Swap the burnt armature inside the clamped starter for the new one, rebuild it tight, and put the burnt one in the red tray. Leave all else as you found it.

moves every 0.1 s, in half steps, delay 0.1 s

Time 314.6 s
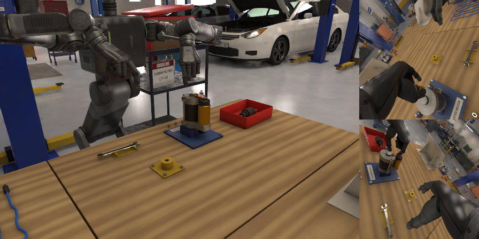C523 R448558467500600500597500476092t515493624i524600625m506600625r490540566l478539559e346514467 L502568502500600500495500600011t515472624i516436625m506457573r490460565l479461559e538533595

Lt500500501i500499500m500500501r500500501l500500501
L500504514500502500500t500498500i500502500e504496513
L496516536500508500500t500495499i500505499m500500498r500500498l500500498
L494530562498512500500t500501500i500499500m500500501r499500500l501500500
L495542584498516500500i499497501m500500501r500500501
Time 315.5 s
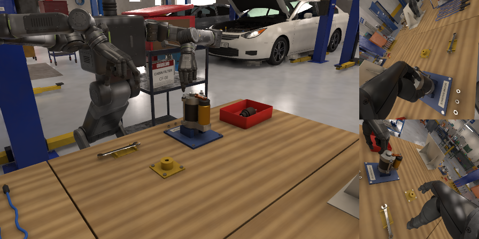C523 R448558467500600500597500476092t515493624i524600625m506600625r490540566l478539559e346514467 L501580524500600499511501599011t515472624i515434626m506457574r490460566l479461560e541539618

L493576584502522500500
L495582558502520500500
L496590536502518502500e489522533
L499592516500514500500e492526511
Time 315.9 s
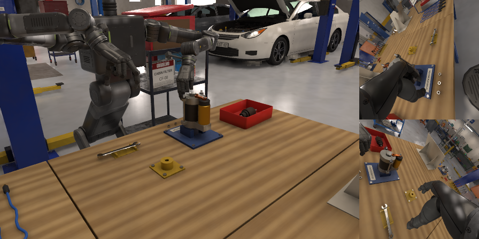C523 R448558468500600500597500476092t515493624i524600625m506600625r490540566l478539559e346514467 L499596542500600499527500596011t515472624i515434626m506457574r490460566l479461560e538544636

L501588504500512500500
L500578500500512500500
L500556500500508500500
L500526502
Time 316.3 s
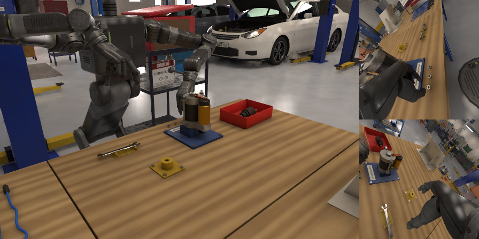C523 R448558467500600500597500476092t515493624i524600625m506600625r490540566l478539559e346514467 L499615544500600500536500593011t515472624i515434626m506457574r490460566l479461560e537550637

hold
hold
hold
hold
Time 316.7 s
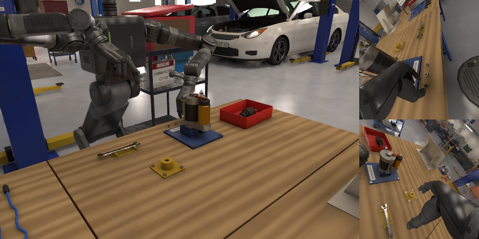C523 R448558467500600500597500476092t515493624i524600625m506600625r490540566l478539559e346514467 L499618544500600500537500593011t515472624i515434626m506457574r490460566l479461560e536552637

hold
L500498498
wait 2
L502500500
hold
L500500500
L498514502500496500500
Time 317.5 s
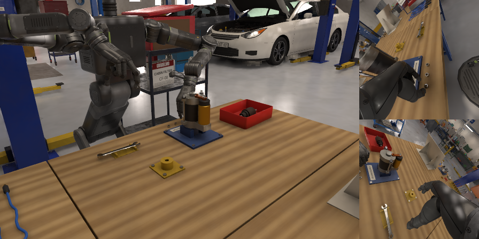C523 R448558467500600500597500476092t515493624i524600625m506600625r490540566l478539559e346514467 L499618544500600500537500593011t515472624i515434626m506457574r490460566l479461560e537552636

L497530504500492500500
L497536504
L500530502
L500518500
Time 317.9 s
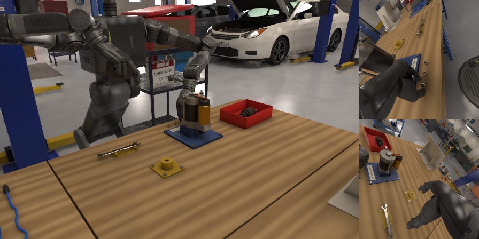C523 R448558467500600500597500476092t515493624i524600625m506600625r490540566l478539559e346514467 L499623544500600500534500594011t515472624i515434626m506457574r490460566l479461560e536555636

Lt500498500i501503500
Lt500495500i501505500
Li501505500
Lt500496500i501506500
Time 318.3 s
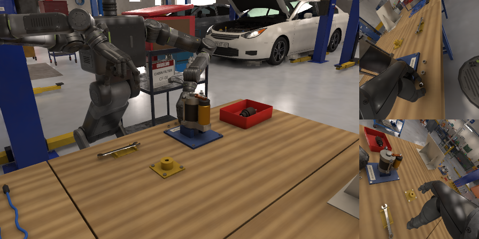C523 R448558467500600500597500476092t515493624i524600625m506600625r490540566l478539559e346514467 L499625543500600499534501594009t515470624i515436626m506457574r490460566l479461560e535556636

Lt500496500i501507499
Lt500496500i501508499
Lt500496500i501507499
L501504504t500496499i500506498m500500499
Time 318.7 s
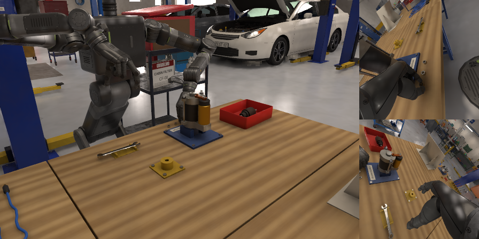C523 R448558467500600500597500476092t515493624i524600625m506600625r490540566l478539559e346514467 L499625543500600499534501594002t515466625i516440626m506457574r490460566l479461560e535556636

Lt501491497i502511496m500500497r500500497l500500498
Lt501486495i502515494
Lm500500497r500500497l501500497
Lt501486495i502515495m500500497r500500497l501499497
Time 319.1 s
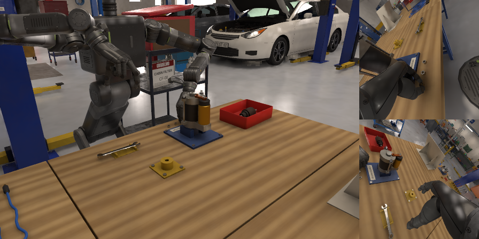C523 R448558467500600500597500476092t515493624i524600625m506600625r490540566l478539559e346514467 L499625544500600499534501594001t515465624i516442625m506457572r490460564l479461558e535556636

Lm500500497r500500497
Lm500500497r500500497l500500498
Lm500500497r500500497l500500498
hold
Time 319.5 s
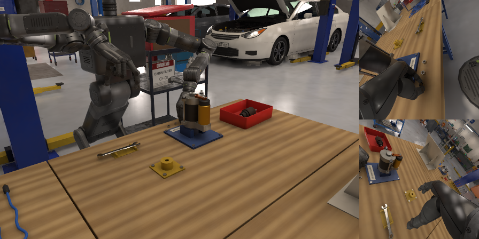C523 R448558467500600500597500476092t515493624i524600625m506600625r490540566l478539559e346514467 L499625544500600499534501594001t515465624i516442626m506456568r490460560l479460555e535556636

L502494502m500500497r500499497l500499498
L502484502502498500500
L502464500m500500497l500499498
L500448502500494500500
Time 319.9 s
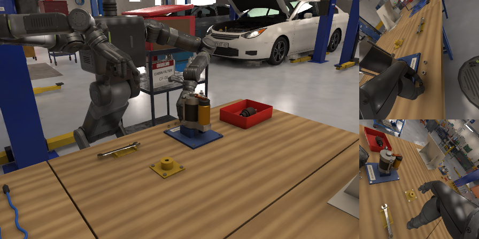C523 R448558467500600500597500476092t515493624i524600625m506600625r490540566l478539559e346514467 L499623544500600500533500594001t515465624i516442626m507456565r490459557l479460552e535555636

L500440502500480500500m500499498r500499499l500499499
L500440502500462500500
L498438500500446500500
L500436500500434500500r499498499e502502488
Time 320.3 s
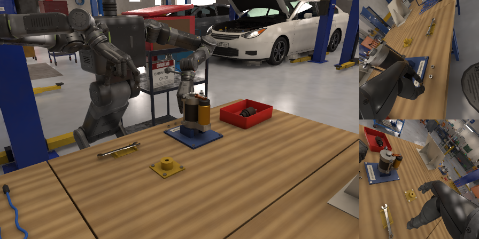C523 R448558467500600500597500476092t515493624i524600625m506600625r490540566l478539559e346514467 L499611544500600500514500599001t515465624i516442626m507455563r490458556l478458551e536552639

L500428500500424500500
L500420498500416500500
L500416500502410500500
L500418498502410500500e509506380
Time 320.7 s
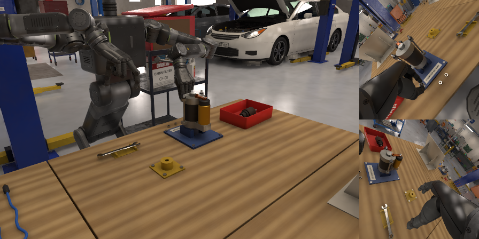C523 R448558468500600500597500476092t515493624i524600625m506600625r490540566l478539559e346514467 L499598544500600499467500594001t515465624i516442626m507455563r490457556l478458551e537554633

L500430498502422500500e509482382
L503444496502436498500e508460396
L503456494502444498500e510430409
L506458489502440500500e512380413
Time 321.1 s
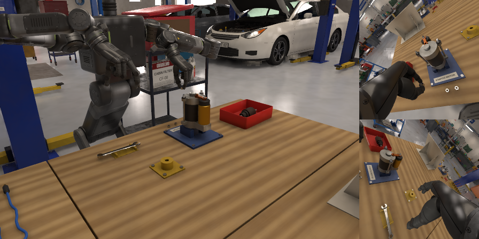C523 R448558467500600500597500476092t515493624i524600625m506600625r490540566l478539559e346514467 L499582543500600499418500557001t515465624i516442626m507455563r490457556l478458551e538551610

L515456484502430500500e501348417
L522456477502420500500e484354423
Re500500500 L528462466502414500500e472382431
L535474455500412500500e465406438
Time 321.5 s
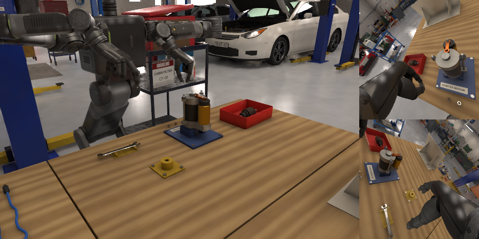C523 R448558467500600500597500476092t515493624i524600625m506600625r490540566l478539559e346514467 L503574539500600500400500509001t515465624i516442626m507455563r490457556l478458551e538524593

L545486446500412500500e457418439
L550496443500414500500e451426440
L548500443500422500500e449440441
L542502450498434500500e452460446
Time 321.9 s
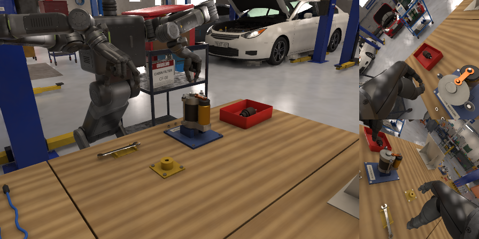C523 R448558467500600500597500476092t515493624i524600625m506600625r490540566l478539559e346514467 L512571527500600501415501448001t515465624i516442626m507455563r490457556l478458551e529506580

L535502459498444500500e459478453
L527508468498456500500e472500461
L520520479498470500500e484516471
L512524490498484500500e493522479
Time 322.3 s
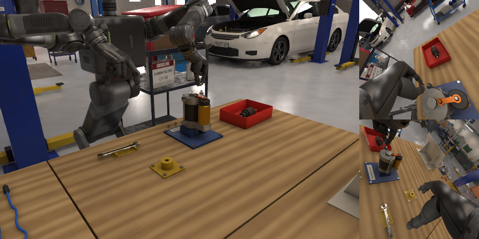C523 R448558467500600500597500476092t515493624i524600625m506600625r490540566l478539559e346514467 L518573518500600500440500420001t515465624i516442626m507455563r490457556l478458551e520501570

L505514497500494500500
hold
L499498504
L499498504498500500500
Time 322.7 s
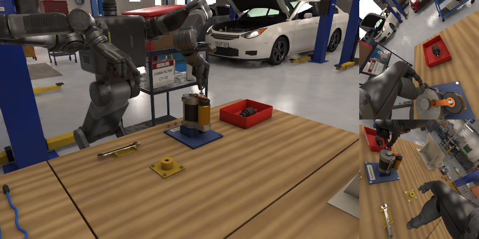C523 R448558467500600500597500476092t515493624i524600625m506600625r490540566l478539559e346514467 L519576517500600501444500417001t515465624i516442626m507455563r490457556l478458551e519504568

hold
hold
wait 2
L499498506
hold
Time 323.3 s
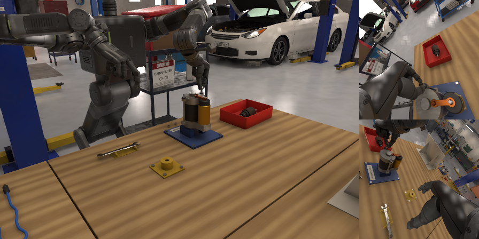C523 R448558467500600500597500476092t515493624i524600625m506600625r490540566l478539559e346514467 L519576517500600500444500417001t515465624i516442626m507455563r490457556l478458551e519504568

hold
hold
L499500504502500498500
hold
L499500504500500498500
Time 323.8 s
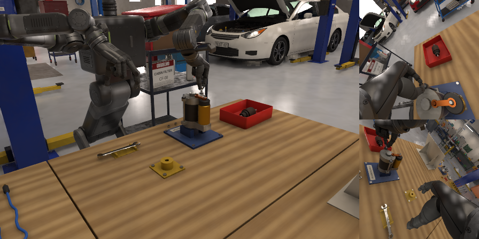C523 R448558467500600500597500476092t515493624i524600625m506600625r490540566l478539559e346514467 L519576517500600500444500417001t515465624i516442626m507455563r490457556l478458551e519504568

L500500502
L500504502
L500508502
L499510504
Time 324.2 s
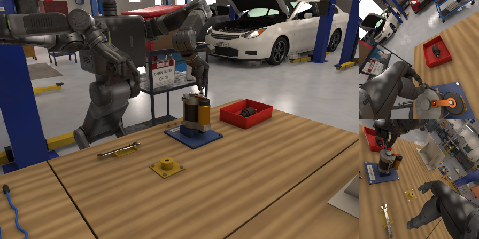C523 R448558467500600500597500476092t515493624i524600625m506600625r490540566l478539559e346514467 L519577517501600501444501417001t515465624i516442626m507455563r490457556l478458551e519504567

L499508504
L499504504
hold
L499500504
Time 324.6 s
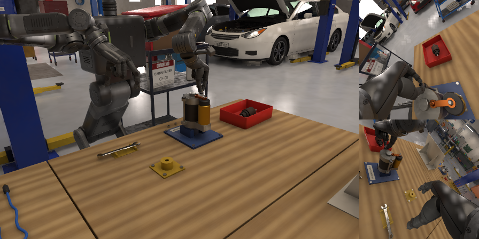C523 R448558467500600500597500476092t515493624i524600625m506600625r490540566l478539559e346514467 L519579517502600501444501417001t515465624i516442626m507455563r490457556l478458551e519505567

hold
L500500502500508500500
L500500502500546500500
L499500504500588500500
L499500504500612500500e522464550
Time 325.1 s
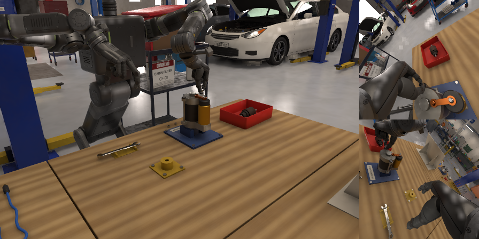C523 R448558467500600500597500476092t515493624i524600625m506600625r490540566l478539559e346514467 L519579517502600501434502425001t515465624i516442626m507455563r490457556l478458551e520504568

L499500504500616500500
L500500502500616500500e533474572
L500500502500614500500
L499500504500616502500e538488595
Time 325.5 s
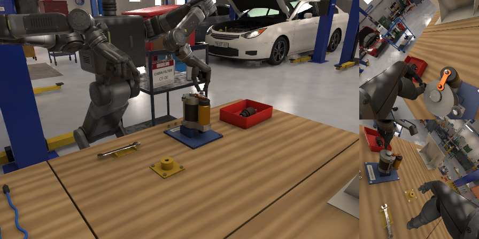C523 R448558467500600500597500476092t515493624i524600625m506600625r490540566l478539559e346514467 L519579517502600500401502487001t515465624i516442626m507455563r490457556l478458551e526498581

L499500504500616502500
L499500504500616500500e534512603
L499500504498612500500
L499500504498592502500e512500567
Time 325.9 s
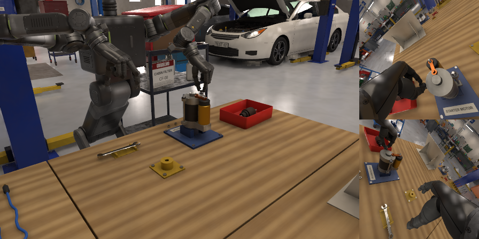C523 R448559467500600500597500476092t515493624i524600625m506600625r490540566l478539559e346514467 L519579517501600499431501572001t515464624i516442626m507455563r490457556l478458551e534498601

L499502504500570502500
L500502502500560502500e497488518
L500500502500558502500
L502500502500556502500e512526516
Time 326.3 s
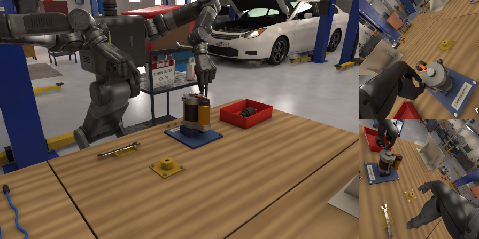C523 R448558467500600500597500476092t515493624i524600625m506600625r490540566l478539559e346514467 L519579517500600499477501597001t515464624i516442626m507455563r490457556l478458551e535497610

L502500502500552500500e525564522
L502500502500552500500e527584520
L502500502500554500500e523590510
Re500500500 L500500502500566500500e517596495
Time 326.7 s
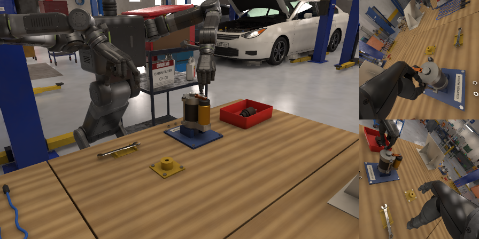C523 R448558467500600500597500476092t515493624i524600625m506600625r490540566l478539559e346514467 L519579517499600499521501598001t515464624i516442626m507455563r490457556l478458551e539507614

L500500502500580500500e510598473
L502500502500592500500e502584450
L502500502500602500500
L500500502500610500500
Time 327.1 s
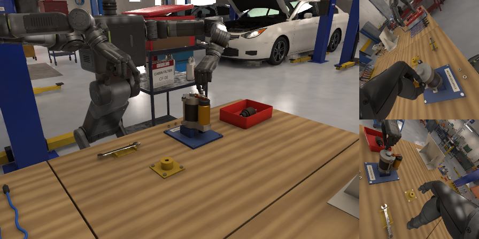C523 R448558467500600500597500476092t515493624i524600625m506600625r490540566l478539559e346513467 L519579517499600500569501572001t515464624i516442626m507455563r490457556l478458551e541526609

L500500500500616500500e473510388
L500500500500602500500t502491498i502511497
L500498502500560498500t500498499i500502499
Lt499500500i500499500
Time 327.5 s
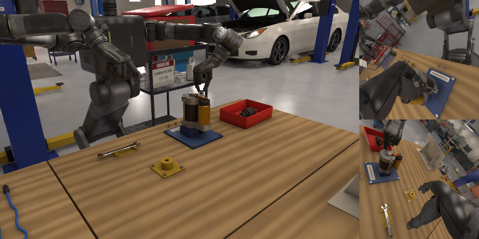C523 R448559467500600500597500476092t515493624i524600625m506600625r490540566l478539559e346514467 L519579517497600500600503503001t516465624i516442626m507455563r490457556l478458551e536530589

Lt499501500i500498500
L501500504500486498500t499501500i500498500
L500500502500444500500t500502500i500497500e518498550
L500500502500404500500t500505499i499493499m500500502r500501502l500501501
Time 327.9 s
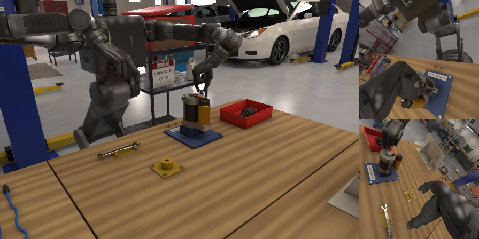C523 R448558467500600500597500476092t515493624i524600625m506600625r490540566l478539559e346514467 L519579517499600501600501497004t515467624i516440626m507455563r490457556l478458551e536530588

L501498504500386500500t500505500i499495500m500503504r501504503l501503503e527486610
L501498506498388500500t500503500m500500505r500501505l501502505
L499496504498398500500i500501500m500500504r500501504l501501503e510466579
L498496502498408500500m500500507r500499505l500500502e503450559
